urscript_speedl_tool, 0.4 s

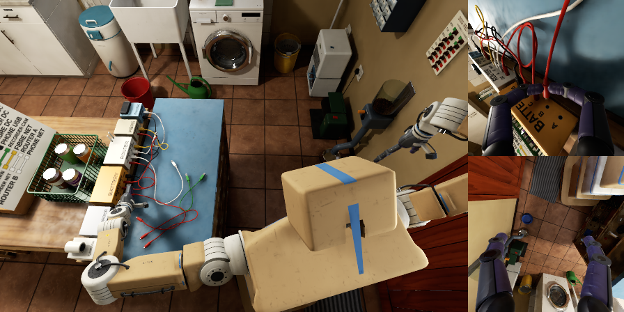R 577 811 435, 0 100 0, -97 0 -24, 126, tips 0 -74 146, 0 74 147. L -496 1035 376, -22 71 67, -4 68 -73, 6, tips 0 11 130, 0 -11 130. Base. Camera 1077, -3 88 48, 100 3 0

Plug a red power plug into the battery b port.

speedl(in_tool([0.000, 0.000, 0.000, 0.00, 0.00, 0.00]), a=5) # right
rq_move(0) # right
set_thumb([0.000, 0.000, 0.000]) # right
set_index([0.000, 0.000, 0.000]) # right
speedl(in_tool([-0.018, 0.001, -0.009, 0.01, 0.26, 0.01]), a=5) # left
rq_move(255) # left
set_thumb([0.000, 0.000, 0.000]) # left
set_index([0.000, 0.000, 0.000]) # left
set_base([0.000, 0.000, 0.000])
